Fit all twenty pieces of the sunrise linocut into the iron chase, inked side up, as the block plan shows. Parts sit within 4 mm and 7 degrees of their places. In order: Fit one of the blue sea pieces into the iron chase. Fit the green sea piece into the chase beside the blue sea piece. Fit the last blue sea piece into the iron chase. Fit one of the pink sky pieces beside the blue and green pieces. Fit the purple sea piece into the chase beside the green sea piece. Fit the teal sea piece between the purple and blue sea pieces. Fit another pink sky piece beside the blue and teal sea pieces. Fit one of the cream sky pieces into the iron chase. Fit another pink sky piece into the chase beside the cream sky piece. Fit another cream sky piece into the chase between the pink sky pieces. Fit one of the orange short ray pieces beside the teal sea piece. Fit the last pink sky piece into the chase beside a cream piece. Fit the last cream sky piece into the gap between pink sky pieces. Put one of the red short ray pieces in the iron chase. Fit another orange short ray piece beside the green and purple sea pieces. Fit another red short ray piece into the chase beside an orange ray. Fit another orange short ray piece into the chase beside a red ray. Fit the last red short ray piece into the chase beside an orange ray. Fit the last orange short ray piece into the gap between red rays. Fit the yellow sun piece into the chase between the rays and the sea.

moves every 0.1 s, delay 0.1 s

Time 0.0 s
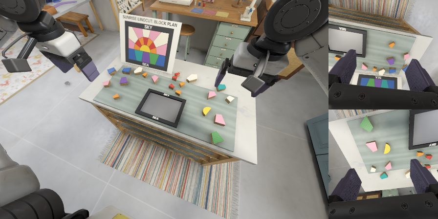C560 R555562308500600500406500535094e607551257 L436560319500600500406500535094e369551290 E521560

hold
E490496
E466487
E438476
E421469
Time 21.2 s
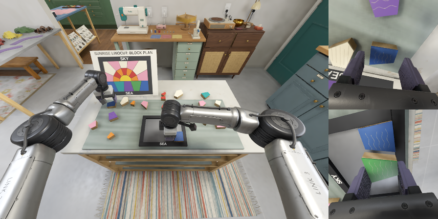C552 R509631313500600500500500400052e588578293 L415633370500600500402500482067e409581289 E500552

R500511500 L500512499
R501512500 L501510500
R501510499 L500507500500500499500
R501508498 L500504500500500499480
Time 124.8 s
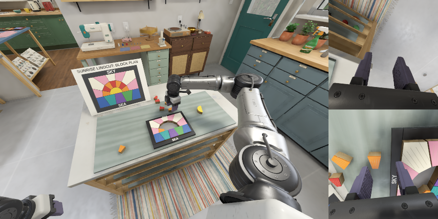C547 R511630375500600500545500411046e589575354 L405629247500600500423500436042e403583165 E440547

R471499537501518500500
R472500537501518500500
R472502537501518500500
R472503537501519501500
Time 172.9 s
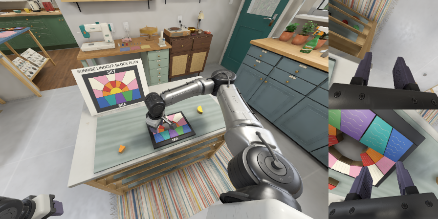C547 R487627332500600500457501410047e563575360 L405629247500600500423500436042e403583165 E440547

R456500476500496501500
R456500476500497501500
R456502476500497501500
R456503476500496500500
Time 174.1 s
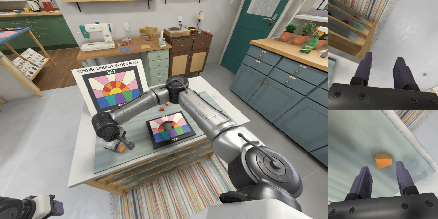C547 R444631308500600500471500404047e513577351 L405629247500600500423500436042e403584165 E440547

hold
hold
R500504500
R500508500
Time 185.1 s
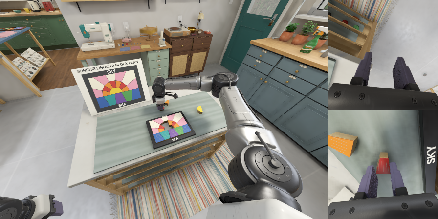C547 R492638381500600500517500402026e569577359 L405629247500600500423500436042e403584165 E440547

R500488500
R500486500
R500488500
R500492500
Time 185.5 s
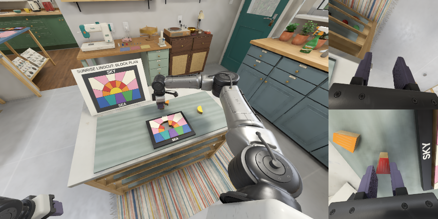C547 R492634381500600500517500402026e570576359 L405629247500600500423500436042e403584165 E440547

R500496500
hold
hold
R501494497500505500500
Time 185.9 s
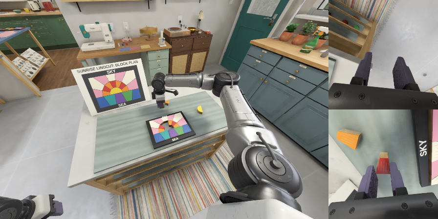C547 R492632381500600500517500402026e570575359 L405629247500600500423500436042e403584165 E440547

R502488494500510500500
R504487489500515500500
R505491485500518500500
R505495481500519500500
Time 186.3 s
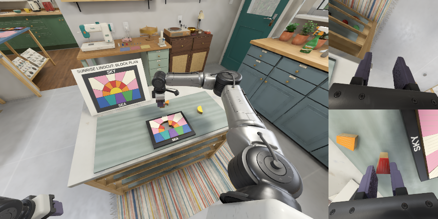C547 R493628378500600500504500400026e572574359 L405629247500600500423500436042e403584165 E440547

R506498479500519500500
R507500477500519500500
R508500477499519500500
R508500477499520500500
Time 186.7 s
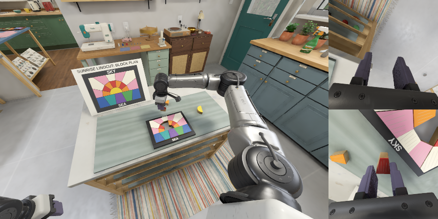C547 R496626369500600501476501403026e576574358 L405629247500600500423500436042e403584165 E440547

R507500477499520500500
R507501477500519500500
R507502478500519500500
R506503480500519500500
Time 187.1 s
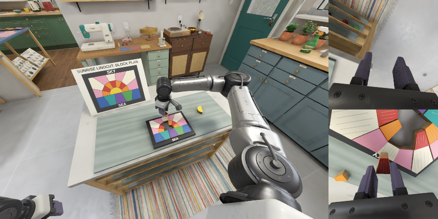C547 R499626359500600500449500414026e580574357 L405629247500600500423500436042e403584165 E440547

R505503482499520500500
R504502486499520500500
R503502489500519500500
R502503493500515500500
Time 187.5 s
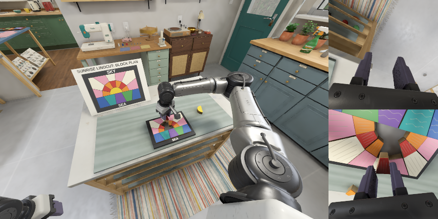C547 R501628352500600500426500432026e582575356 L405629247500600500423500436042e403584165 E440547

R502503496500511500500
R501501498500506500500
hold
hold
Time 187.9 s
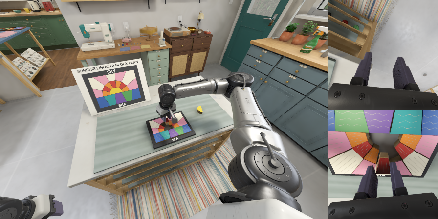C547 R502629350500600500416500446026e583575356 L405629247500600500423500436042e403584165 E440547

hold
R500504500
R500507500
R500509500e499498501
R500509500
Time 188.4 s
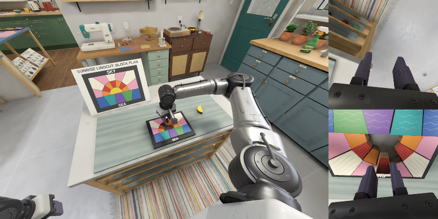C547 R502630350500600500416500446026e583575356 L405629247500600500423500436042e403584165 E440547

R500510501
R500512500
R500509501
R500505502500501500500
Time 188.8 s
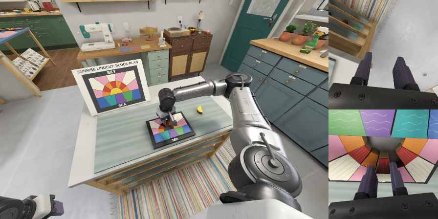C547 R502635350500600500416500446026e582576356 L405629247500600500423500436042e403584165 E440547

R501502503
R501501503
R501501502
hold
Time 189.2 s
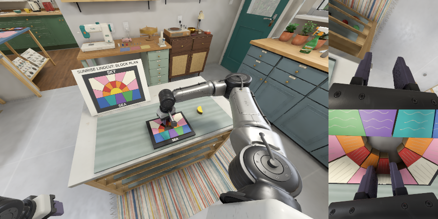C547 R502637351500600500416500446026e582576356 L405629247500600500423500436042e403584165 E440547

hold
hold
R500500501500500500515
R500500501500500500506
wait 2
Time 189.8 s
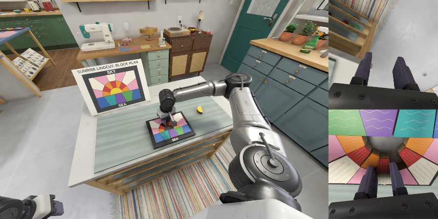C547 R502637351500600500416500446026e582576356 L405629247500600500423500436042e403584165 E440547

hold
hold
hold
hold
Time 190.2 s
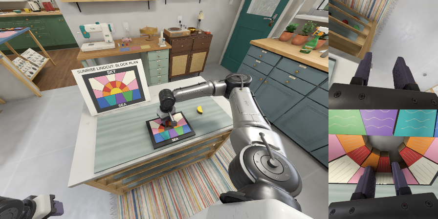C547 R502637351500600500416500446032e582576356 L405629247500600500423500436042e403584165 E440547

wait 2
R500496500
R500491501500499500500
R500487506500497500500
R501486513500494500514
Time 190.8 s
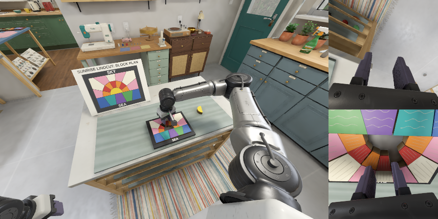C547 R502635351500600500416500446032e583576356 L405629247500600500423500436042e403584165 E440547

R502488523500491500500
R502491532500489500500
R503495540500488500500
R503498545500488500500
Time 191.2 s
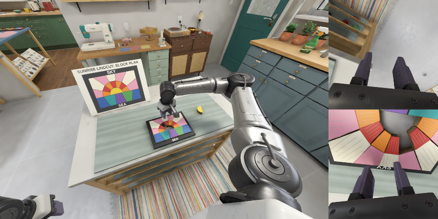C547 R503630360500600500423500436044e584575356 L405629247500600500423500436042e403584165 E440547

R503501548501488500500
R503502547501488500500
R503502543500488500500
R503502538500489500500
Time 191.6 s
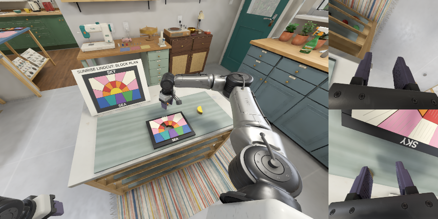C547 R504630380500600500436500423046e582575356 L405629247500600500423500436042e403584165 E440547

R502503531501489500500
R501503523501488500500e492498503
R501503515501490500500e494497503
R500502509501493500500
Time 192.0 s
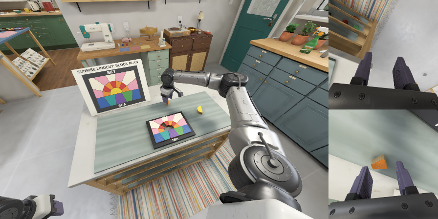C547 R505631393500600499450500413046e578576358 L405629247500600500423500436042e403584165 E440547

R500501504
R500500501500499500500
hold
hold
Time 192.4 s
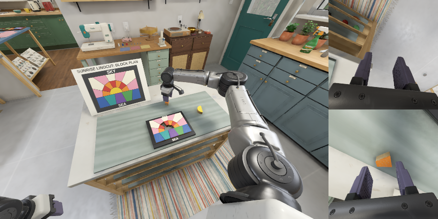C547 R505631396500600500456500410046e577574358 L405629247500600500423500436042e403584165 E440547

R500504499
R500508499
R500512499
R500513500
R500511500
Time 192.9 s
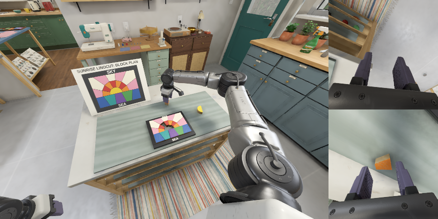C547 R505634395500600500456500410046e577575358 L405629247500600500423500436042e403584165 E440547

R500509500
R500507500
R500504500
R500502500
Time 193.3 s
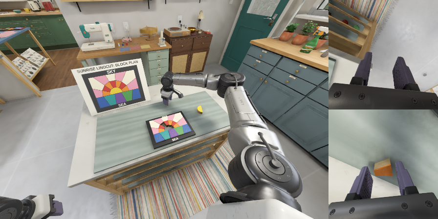C547 R505638395500600500456500410046e576576358 L405629247500600500423500436042e403584165 E440547

hold
R500500500500500500480
hold
hold
hold
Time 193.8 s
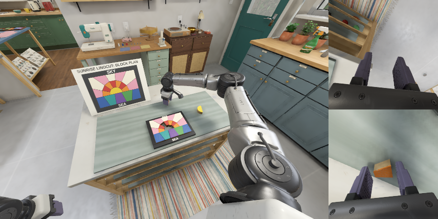C547 R505638395500600500456500410046e576576358 L405629247500600500423500436042e403584165 E440547

hold
hold
hold
hold
R500498501500500500493
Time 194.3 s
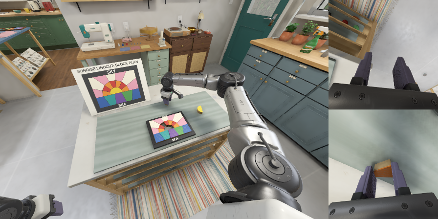C547 R505638395500600500456500410032e576576358 L405629247500600500423500436042e403584165 E440547

R500494500500500500504
R500489500
R500486500
R500487500
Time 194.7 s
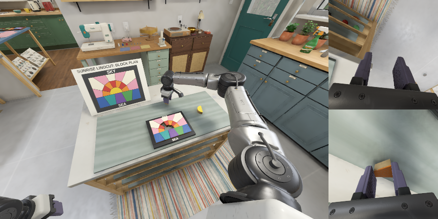C547 R505635395500600500456500410032e576576358 L405629247500600500423500436042e403584165 E440547

R500491500
R500495500
hold
R499499500
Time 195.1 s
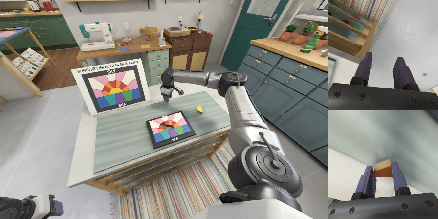C547 R505632395500600500456500410032e577575358 L405629247500600500423500436042e403584165 E440547

hold
hold
R500493494500505500500
R499486487500510500500
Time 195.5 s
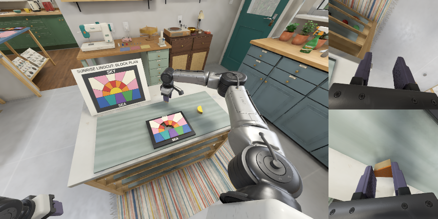C547 R505631395500600500455500411032e577575358 L405629247500600500423500436042e403584165 E440547

R497485478500514500500
R496490471500517500500
R496494463500519500500
R495497458499520500500
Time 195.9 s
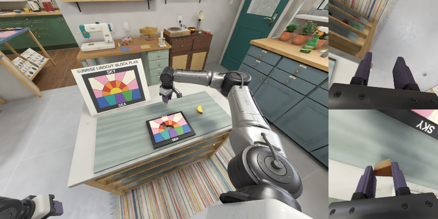C547 R504626385500600501436500423032e580574357 L405629247500600500423500436042e403584165 E440547

R494499455499520500500
R494500455499519500500
R495502455499519500500
R495504455499519500500
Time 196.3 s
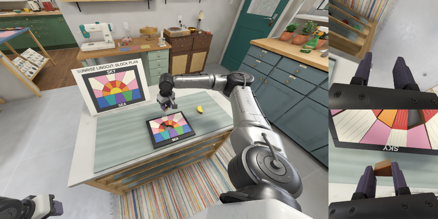C547 R501625366500600501417500444032e582574356 L405629247500600500423500436042e403584165 E440547

R495504459499519500500
R495504464499519500500e493498502
R496504472500519500500e494498503
R497504479500519500500e494500502
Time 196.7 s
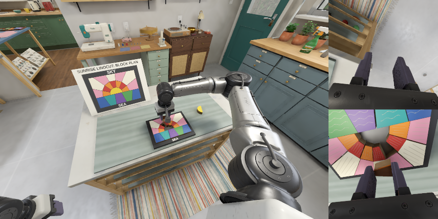C547 R499627349500600500405500470032e581575357 L405629247500600500423500436042e403584165 E440547

R498504486499519500500e496501502
R499503491499520500500
R499502496500523500500
R500501499500527500500
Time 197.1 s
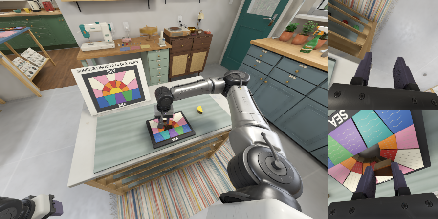C547 R499628344500600500400500499032e579574357 L405629247500600500423500436042e403584165 E440547

R500500500500533500500
R500500500500537500500
R500500500500535500500
R500500500500530500500
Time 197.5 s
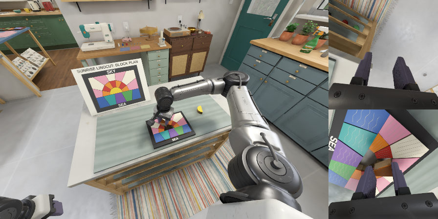C547 R499629344500600500412500547032e579575357 L405629247500600500423500436042e403584165 E440547

R500500500500521500500
R500500500500513500500
R500500500500507500500
hold
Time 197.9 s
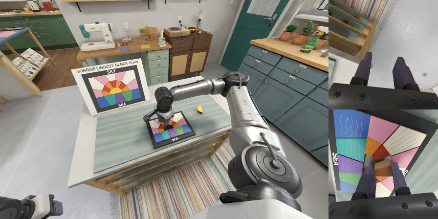C547 R499629344500600500428500569032e579575357 L405629247500600500423500436042e403584165 E440547

hold
R500502500
R500505500
R500508500
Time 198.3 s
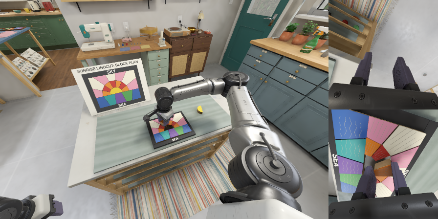C547 R499629344500600500429500570032e579575357 L405629247500600500423500436042e403584165 E440547

R500508500
R501505500
hold
hold
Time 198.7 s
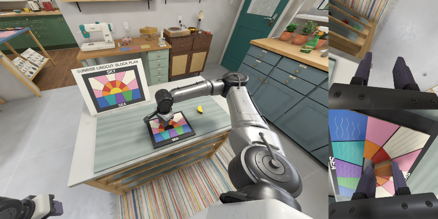C547 R499632344500600500429500570032e579576357 L405629247500600500423500436042e403584165 E440547

hold
R499506500
R499510501
R500510501
R500506501
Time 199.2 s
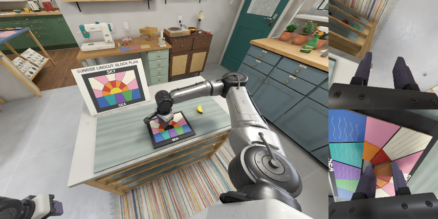C547 R499634344500600500429500570032e578576357 L405629247500600500423500436042e403584165 E440547

R499504501
R499502501
hold
hold
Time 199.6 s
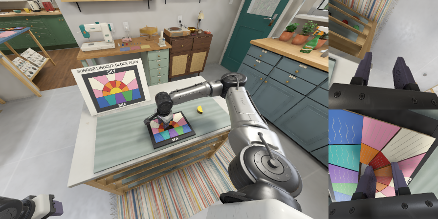C547 R499636344500600500429500570032e578577358 L405629247500600500423500436042e403584165 E440547

R500500501500500500514
R500500501500500500505
hold
hold
hold
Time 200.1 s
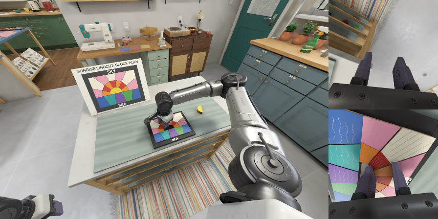C547 R499636345500600500429500570037e578577358 L405629247500600500423500436042e403584165 E440547

hold
R500500499
hold
hold
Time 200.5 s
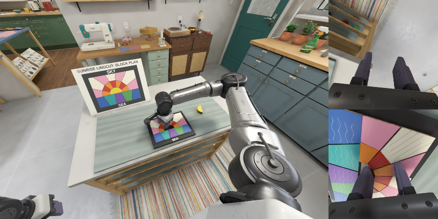C547 R499636345500600500429500570037e578577358 L405629247500600500423500436042e403584165 E440547

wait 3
R500496500
R501491501500499500500
R506486504500495500500
R513484507500490500507
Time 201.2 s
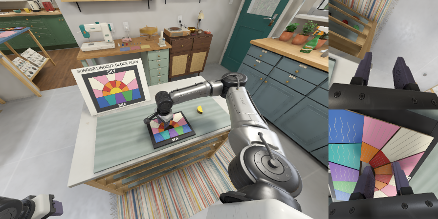C547 R499634344500600500428500570037e578576357 L405629247500600500423500436042e403584165 E440547

R522486511500485500500
R529489515500482500500
R537494520500481500500
R543497523500481500500
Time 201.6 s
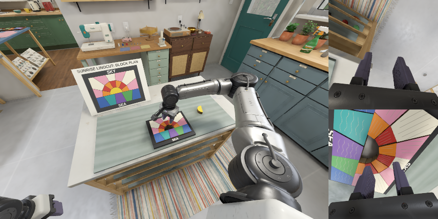C547 R507628349500600500416500554040e588574354 L405629247500600500423500436042e403584165 E440547

R546499525500481500500
R546500525500481500500e539500477 Le500499500
R545500524501481499500e536501475
R545500524501481500500e532501476
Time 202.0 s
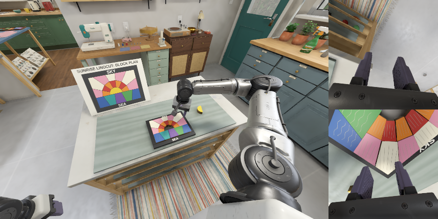C547 R526628359500600500404500528044e606573345 L405629247500600500423500436042e403583165 E440547

R545502524500481500500e529499476
R545504524500481499500e525500478
R541504522500480499500
R535504520500480500500
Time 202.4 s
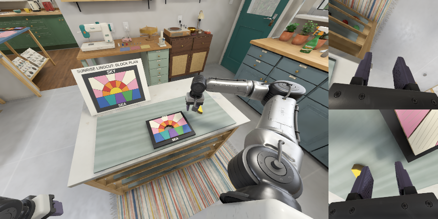C547 R545628370500600500400500500044e619573335 L405629247500600500423500436042e403583165 E440547

R528503516501481500500
R521503512501481500500
R514503507500481500500
R509504504500480500500e504502498
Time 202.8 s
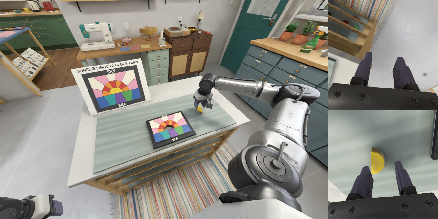C547 R558630377500600500404500472044e624572330 L405628247500600500423500436042e403583165 E440547

R504503502500476499500e501503499
R500501501500472499500
R499500500500467500500
R500499500500462500500
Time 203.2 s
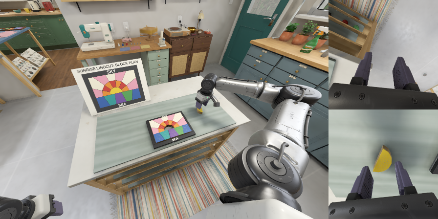C547 R560631378500600500420500440044e625573329 L405629247500600500423500436042e403583165 E440547

R501500500501459500500e501501500
R500500500500458500500
R499500500500458500500
R499500500500459500500e501500500
